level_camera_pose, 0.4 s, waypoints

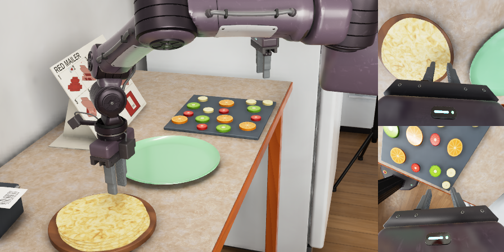R 216 514 1566, 0 100 0, -22 0 98, 48. L -180 584 1007, 0 100 0, 41 0 91, 29. Base. Camera 644, -1 41 91, 100 3 0
R554629642500600500478500598048 L455646502500600500541500591029 B500500500

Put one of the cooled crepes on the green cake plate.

R560647648500600500465500594048 B499500500
